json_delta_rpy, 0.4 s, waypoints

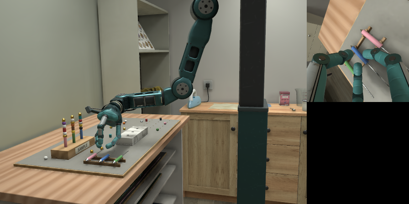R 415 313 78, -1 67 -74, 2 -74 -67, 23, tips 0 -19 152, 17 10 152, -17 10 152. Base. Camera -109 1277 405, 31 -94 -16, -95 -31 -3

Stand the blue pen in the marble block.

{"arm": {"position": {"x": -16.8, "y": 17.2, "z": -36.8}, "rotation": {"roll": -0.1, "pitch": -0.1, "yaw": 0.5}, "grip": 0.16, "thumb": {"thumb_x": 0.0, "thumb_y": 0.1, "thumb_z": 0.0}, "index": {"index_x": 0.2, "index_y": 0.3, "index_z": 0.1}, "middle": {"middle_x": -0.2, "middle_y": 0.3, "middle_z": 0.1}}}
